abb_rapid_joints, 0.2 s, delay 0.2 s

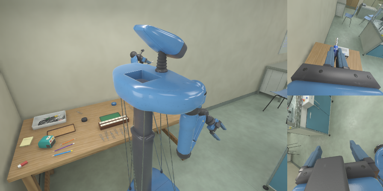R joints -10 -7 142 -40 -106 81, 417 -295 978, 43 -55 -72, -89 -11 -44, 94. L joints 67 62 93 62 -109 155, 476 660 1334, 87 -9 -48, -10 -99 0, 12. Torso joints 641. Base. Camera -623 -669 1763, 55 71 -44, 79 -61 0
T_ROB_R: MoveAbsJ [-10.1,-6.6,141.5,-39.8,-106.1,80.5], vmax, fine, tool0;
T_ROB_R: g_MoveTo 94.0;
T_ROB_L: MoveAbsJ [66.6,62.2,92.6,62.1,-108.6,154.6], vmax, fine, tool0;
T_ROB_L: g_MoveTo 12.3;
Set_torso [641.4];
Set_base [0.0,0.0,0.0];

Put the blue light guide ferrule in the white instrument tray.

T_ROB_L: MoveAbsJ [70.1,71.1,74.1,63.7,-102.7,145.5], vmax, fine, tool0;
T_ROB_L: g_MoveTo 0.3;
Set_base [0.1,0.0,0.0];
